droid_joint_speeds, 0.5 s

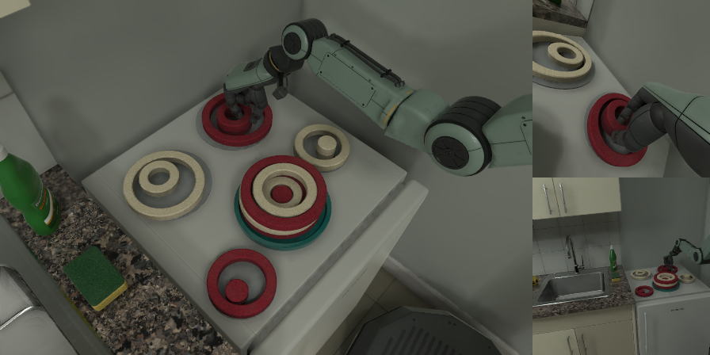R joints 10 35 60 15 -63 -27, 784 -62 899, -4 -1 -100, 97 24 -4, 4, tips 20 39 148, 21 72 150, 8 52 85, -13 49 76. Torso joints 740. Base. Camera 358 485 1614, 32 -49 -81, -81 -59 3

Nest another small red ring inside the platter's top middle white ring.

[-0.03, -0.10, 0.45, -0.08, -0.35, 0.16, 1.00, 0.000, -0.002, 0.001, 0.000, 0.000, 0.000, 0.000, 0.002, -0.007, 0.000, 0.001, -0.005, 0.000, 0.000, 0.000, 0.000]
